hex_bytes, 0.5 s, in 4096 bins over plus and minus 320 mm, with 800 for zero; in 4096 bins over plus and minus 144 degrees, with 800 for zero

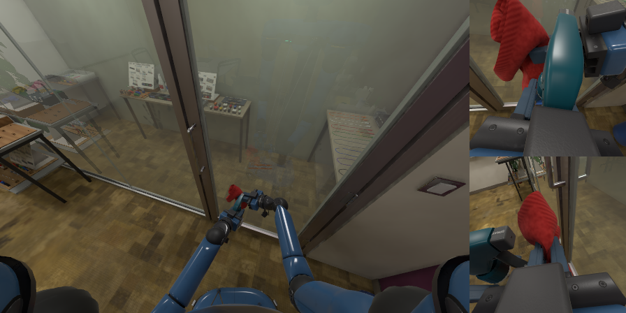R 31 762 458, -80 39 46, 50 0 86, 14. L 20 783 387, 44 48 76, 86 0 -50, 38. Base. Camera 936, 0 71 71, 100 0 0

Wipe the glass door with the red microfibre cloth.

7FF807804800800800E76800800800800800800B40800800800
